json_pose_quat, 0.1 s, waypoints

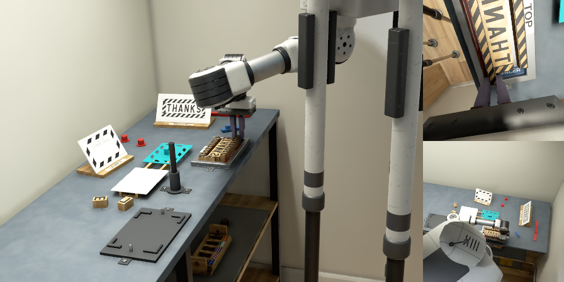R 524 115 33, -1 0 -100, 78 63 -1, 13. Base. Camera -885 1020 681, 81 -46 -37, -52 -85 -6
{"arm": {"position": [0.524, 0.115, 0.033], "rotation": [0.003, -0.429, -0.903, 0.002], "gripper": 0.013}, "base": [0.000, 0.000, 0.000]}

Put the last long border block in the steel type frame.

{"arm": {"position": [0.530, 0.120, 0.034], "rotation": [0.003, -0.430, -0.903, 0.001], "gripper": 0.000}, "base": [0.001, 0.000, 0.000]}
